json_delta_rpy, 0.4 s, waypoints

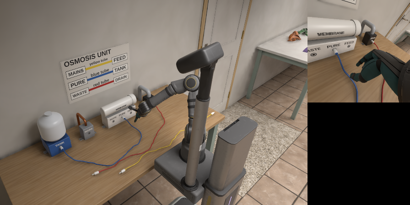R 493 57 100, 31 30 -90, 52 -85 -10, 15, tips 13 20 104, 13 58 105, 5 36 62. Base. Camera -493 802 1074, 61 -56 -56, -66 -75 2

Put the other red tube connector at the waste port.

{"arm": {"position": {"x": -50.9, "y": 157.8, "z": -6.1}, "rotation": {"roll": -1.0, "pitch": -1.8, "yaw": 19.9}, "thumb": {"thumb_x": 0.2, "thumb_y": -0.5, "thumb_z": -0.1}, "index": {"index_x": -0.1, "index_y": 0.1, "index_z": 0.0}, "middle": {"middle_x": 0.0, "middle_y": 0.2, "middle_z": -0.3}}, "base": {"forward": 0.0, "left": -0.2, "turn_left": 0.0}}
